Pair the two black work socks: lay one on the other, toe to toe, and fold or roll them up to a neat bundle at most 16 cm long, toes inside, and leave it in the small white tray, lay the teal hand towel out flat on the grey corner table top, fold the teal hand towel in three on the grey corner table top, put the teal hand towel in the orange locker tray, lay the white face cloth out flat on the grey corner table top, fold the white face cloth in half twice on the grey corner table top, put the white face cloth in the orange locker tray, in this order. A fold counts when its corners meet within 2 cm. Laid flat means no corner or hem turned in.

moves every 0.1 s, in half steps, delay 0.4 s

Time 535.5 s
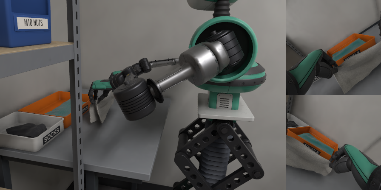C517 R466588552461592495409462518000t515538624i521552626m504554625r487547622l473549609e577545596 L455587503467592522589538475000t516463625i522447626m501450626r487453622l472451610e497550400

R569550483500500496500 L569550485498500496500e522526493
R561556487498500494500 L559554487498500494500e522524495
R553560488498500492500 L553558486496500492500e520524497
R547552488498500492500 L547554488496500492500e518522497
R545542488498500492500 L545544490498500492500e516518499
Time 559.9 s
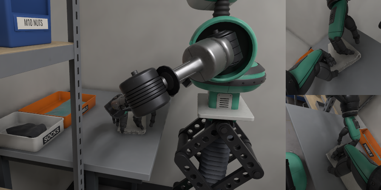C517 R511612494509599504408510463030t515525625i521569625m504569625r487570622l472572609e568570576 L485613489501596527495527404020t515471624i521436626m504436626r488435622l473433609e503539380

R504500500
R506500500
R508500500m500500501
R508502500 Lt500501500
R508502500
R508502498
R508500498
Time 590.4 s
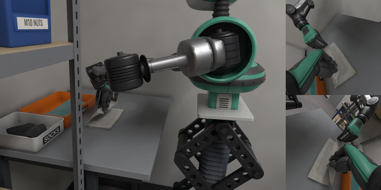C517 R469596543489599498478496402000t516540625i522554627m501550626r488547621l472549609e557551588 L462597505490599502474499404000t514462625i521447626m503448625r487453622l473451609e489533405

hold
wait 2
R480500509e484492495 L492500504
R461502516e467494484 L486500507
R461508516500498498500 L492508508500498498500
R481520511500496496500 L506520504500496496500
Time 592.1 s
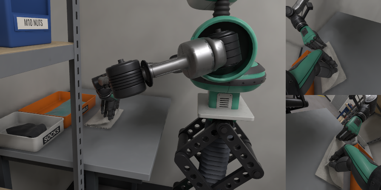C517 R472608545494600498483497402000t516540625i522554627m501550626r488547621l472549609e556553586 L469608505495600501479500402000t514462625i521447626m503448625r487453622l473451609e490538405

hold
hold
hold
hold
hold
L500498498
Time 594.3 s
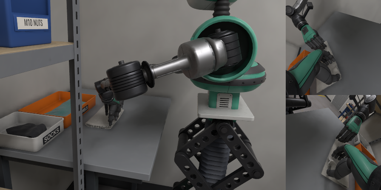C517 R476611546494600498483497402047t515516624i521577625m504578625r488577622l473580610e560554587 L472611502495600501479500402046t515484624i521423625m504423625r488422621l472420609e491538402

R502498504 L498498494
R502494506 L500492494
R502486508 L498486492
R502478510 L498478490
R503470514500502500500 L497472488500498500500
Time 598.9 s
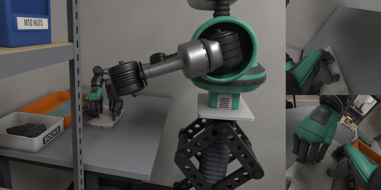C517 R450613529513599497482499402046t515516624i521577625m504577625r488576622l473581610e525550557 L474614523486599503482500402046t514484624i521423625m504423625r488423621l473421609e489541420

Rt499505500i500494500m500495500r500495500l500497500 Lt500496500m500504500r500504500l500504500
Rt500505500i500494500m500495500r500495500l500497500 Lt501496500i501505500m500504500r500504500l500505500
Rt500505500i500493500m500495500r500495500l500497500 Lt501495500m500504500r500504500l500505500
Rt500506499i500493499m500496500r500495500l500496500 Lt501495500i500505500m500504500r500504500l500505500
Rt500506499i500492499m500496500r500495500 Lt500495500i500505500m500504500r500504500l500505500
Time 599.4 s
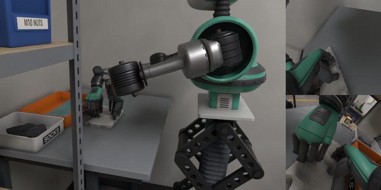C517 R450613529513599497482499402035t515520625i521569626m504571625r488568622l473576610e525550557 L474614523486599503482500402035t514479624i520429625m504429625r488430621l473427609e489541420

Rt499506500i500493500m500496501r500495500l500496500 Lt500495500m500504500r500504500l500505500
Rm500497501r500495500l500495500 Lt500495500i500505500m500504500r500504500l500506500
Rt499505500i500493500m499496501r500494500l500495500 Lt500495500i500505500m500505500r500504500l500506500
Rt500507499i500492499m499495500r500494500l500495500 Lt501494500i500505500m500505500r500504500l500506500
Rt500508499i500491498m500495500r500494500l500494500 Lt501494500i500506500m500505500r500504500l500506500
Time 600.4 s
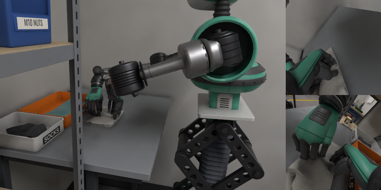C517 R450613529513599497482499402013t515528625i522555627m504558625r488552622l473563610e525550557 L474614524486599503482500402015t514470625i521438626m504440626r488442621l472444610e489541420

Rt501525493i499487495m501495497 Lt502480495i500508498m501506497r500502500l500497500
Rt503537485i498480491m501491495 Lt504466487i499515495m501509495
Rt504539482i498477490m501490495 Lt507456478i499520491m501512492r500501499l500498500
Rm501489495 Lm501512494r500502499
Rt504537482i497477489m500488495 Lt508462480
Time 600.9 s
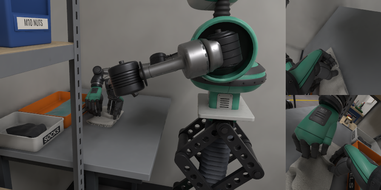C517 R450613529513599497482499402011t516528625i521554626m504553626r488547621l472553609e525550557 L474614524486599503482500402013t514471626i521440625m503444627r487448622l472451610e489541420

Rt504538481i498476488m500487494
Rt504537482i498476489 Ll500501500
Rt502525490i499488495m501498498r499508502l498507502
Rt500500499i500511500m500515500r499521502l497519503
Rt499481500i500524500m500527500r499532501l500530500
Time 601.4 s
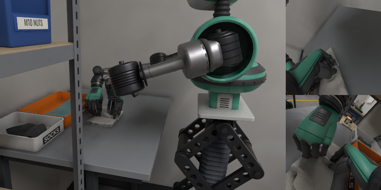C517 R450613529513599497482499402004t516533624i521553626m504553626r488547621l472549609e525550557 L474614523486599503482500402003t512463624i522445624m504445626r487448622l472448610e489541420

Rt499476500i499527498m500525500r501522499l502524499
Rt499477500i499523498m500521500r501510498l502514498 Lm500513494
Rt498484499i499516498m500515500r501505499l501506499
Rt498489499i500510498m500510500 L500504498
Rt498493499i500505499m500507500 Lt508462480i498517492m502513494
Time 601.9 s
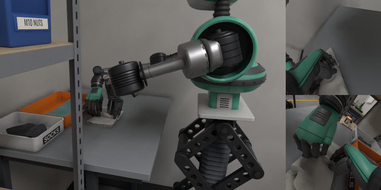C517 R450613529513599497482500402029t516525624i521568626m504570625r486574623l470574611e525550557 L474614523486599503482500402003t512463624i522445624m504445626r487448622l472449610e489541420

Rt500507500i500497501m500502501r500498500l501497500
Rt501522499i500487502m500496501
Rt502535494i500480500m500491500l500498500
Rt503535491i500480498m500490499
Rt501520495i500486498m500490500r500494500l500495500
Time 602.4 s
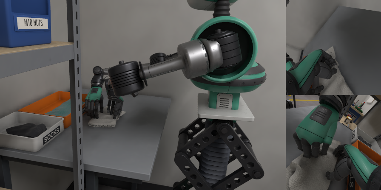C517 R450613529513599497482500402065t515506623i520589623m504585624r488581622l472584609e525550557 L474614523486599503482500402003t511463624i520445624m502445626r487448622l472449610e489541420

Rt500501501i500493499m500493500r500490500l500491500
Rt498493504i500496500m500495501r500490500l500490500
R500502502t498492504i500498501r500493500l500493500
Rt499493503i500500501r500496500l500496500
Rt499495502r500497500l500497500
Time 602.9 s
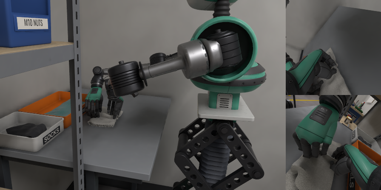C517 R450613529513599497482499402012t518544618i521569624m504574623r488578622l472579609e525550557 L474614523486599503482500402003t510463624i518445624m502445626r487449622l472449610e489541420

Rt499496501r500497500l500497500
Rt499496501m500499501
R500502502t499496501
hold
hold
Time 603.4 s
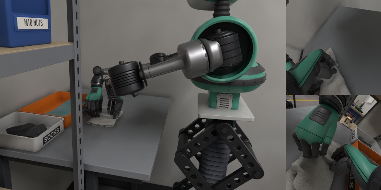C517 R450613529513599497482499402018t516535623i521567625m504569624r488566622l472568610e525550557 L474614523486599503482500402003t510463624i518445624m502445626r487449622l472449610e489541420

Rl500499500
Rt500498500r500499500
Ri500501500
hold
R500502502t499498501
R500498502
R500494502
R500486502
R500478498
R497478488
R495486482t500492500i500504500m500504500r500509500l500509500
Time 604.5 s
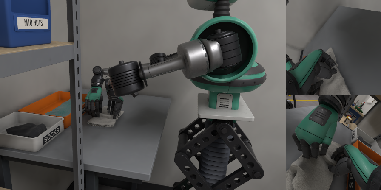C517 R450613529513599497482500402023t515530624i521568625m504568625r488563622l472565610e525550557 L474614523486599503482500402003t511463624i517445624m502445626r487449622l472449610e489541420

R495494486t500487500i500510500m500510500r500510500l500515500
R498498494t500485500i500512500m500512500r500514500l500515500
Rr500511500l500509499
Rl500504499
R500500500 Li502518492
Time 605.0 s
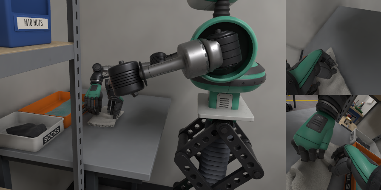C517 R449609527513599498482500402027t515527624i521569625m504569625r488565622l472568610e525550558 L474614523486599502482500402003t511463624i517445624m502445626r487449622l472449610e489541420

Rt500504500i500497500m500497500r500496500l500497500
R500508500t501507500i500498500m500499500l500496500
R500518500t501518498i500492500m500496500
R500524498t500501500i501500500m499500500
R500524498t500510498i500493499m500495499
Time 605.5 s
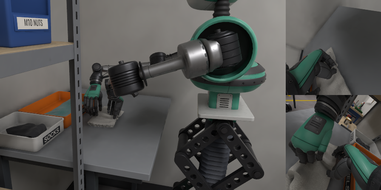C517 R449609526513599498482500402053t515513624i521581625m504581625r488581622l472583609e525549558 L474614523486599502482500402003t511463624i516444624m502445626r487449622l472449610e489541420

R500516500t499493501i500501500m500498500
Rt500493501
Rt500490501i500503501
Rt500493501
Rt499495500
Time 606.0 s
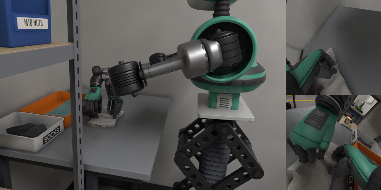C517 R449613526513599497482500402035t515525623i521574625m504576625r488577622l472579609e524550555 L474614523486599502482500402003t511463624i517444624m502445626r487449622l472449610e489541420

hold
Rm499500501
Rt500504500i500495500m500496501r500494500l500494500
Rt500505500
R500506502t500505500i500494500m500495500r500494500l500494500
Rt499505500i500494500m500495500r500494500l501494500
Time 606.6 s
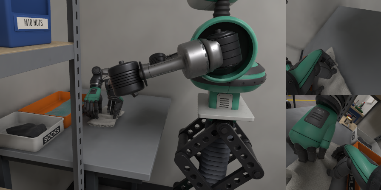C517 R449613526513599497482500402046t515515624i521576626m504576625r488577622l472579609e524550555 L474614523486599503482500402003t511463624i517444624m502445626r487449622l472449610e489541420

Ri500494500m500495500r500494500l501494500
Rt499505500i500494500m500495500r500494500l500495500
Rt500505500i500494500m500496501r500494499l500495500
Rt500506500i500493500m500496501r500494499l500496500
Rt500506499i500493499m500496500r500494500l500495500
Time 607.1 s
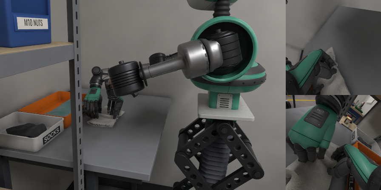C517 R449613526513599497482499402034t515521625i521569626m504570625r488568622l473570609e524550555 L474614523486599503482500402003t511463624i517444624m502445626r487449622l472449610e489541420

Rt499507499i500492499m500495500r500495500l500496500
Ri500493499m500495500r500495500l500496500
Rt499506500i500494500r500495500l500496500
Rt500506500i500493500m500496501r500495500l500496500
Rt500507499i500493499m500496500r500495500l500495500
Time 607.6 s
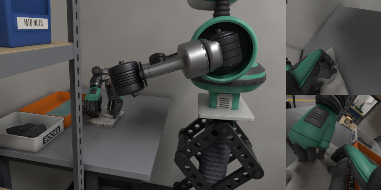C517 R449613526513599497482500402021t516526625i521561626m504563625r488559622l472562609e524550555 L474614523486599503482500402003t511463624i517444624m502445626r487449622l472449610e489541420

Rt500502499i500491498m500495500r500494500l500495500
Ri499496499m499495500l500495500
Rm499495500l500495500
Rm500494500l500496500
Rm500494499
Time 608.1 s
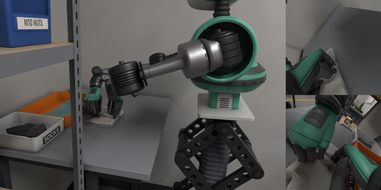C517 R449613526513599497482500402013t516528625i522555627m505557625r487551622l472555609e524550555 L474614523486599503482500402003t511463624i517444624m502445626r487449622l472449610e489541420

Rt500512498i500493498m500498499
Rt502527492i499486494m501495497
Rt504540484i498480490m501491495
Rt505542481i498478489m501489494
hold
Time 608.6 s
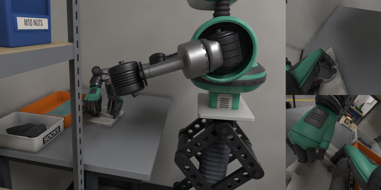C517 R449613526513599497482499402011t515525625i521551626m504551626r488547622l472549609e524550555 L474614523486599503482500402003t511463624i517444624m502445626r487449622l472449610e489541420

hold
Rt505541481m501488494
hold
Rm502488494
Rt505541481m504488495
hold
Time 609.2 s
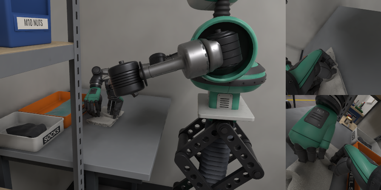C517 R449613526513599497482500402006t515530624i521549625m503552625r487548622l472549609e524550555 L474614523486599503482500402003t511463624i517444624m502445626r487449622l472449610e489541420

hold
Rm497487494
hold
hold
hold
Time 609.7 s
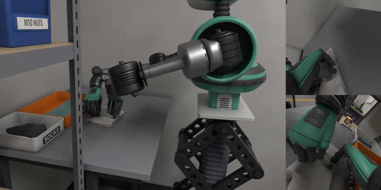C517 R449613526513599497482500402005t516530625i521549625m508551626r488547622l472549609e524550555 L474614523486599503482500402003t511463624i517445624m502445626r487449622l472449610e489541420

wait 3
R504486500e503494514 L500480496e494484494
R504464496 L502456492e491472486
R504448492 L503440488e491466478
R507442484498500500500 L509438482e493468474
R514432467492500502500 L514430467492500502500
R518426447482500503500 L520424449484500503500
R523424435478500505500 L523422437478500505500
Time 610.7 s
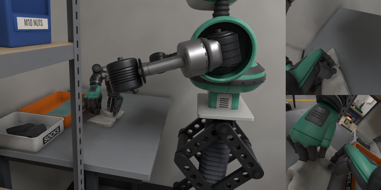C517 R449607525513599498482500402005t517530625i521549625m508550626r488547622l472549609e525549559 L474608522486599502482500402003t511463624i517445624m502445626r487449622l472449610e488537418

R523426431478500505500 L525424431476500505500
R523432427478500505500 L523430425476500505500
R522440423476500505500 L522438421476500505500e506444458
R518458417474500505500e506518492 L518456415474500503500
R514476411474500505500i497477488 L514476411474500505500
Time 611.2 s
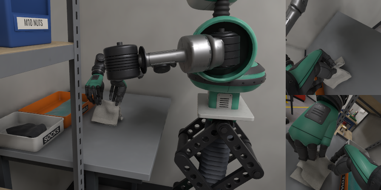C517 R454589512510598485482486402005t517530625i521549625m509551627r488547622l472549609e530551565 L478589509483598490482487403003t511463624i517445624m503445626r487449622l472449610e487524408

R508494408476500505500 L510492408474498505500
R506504412478500505500 L506502412476498505500
R503504444484500503500t503541480 L503504444482500501500
R501500478i496477488 L501502478
hold
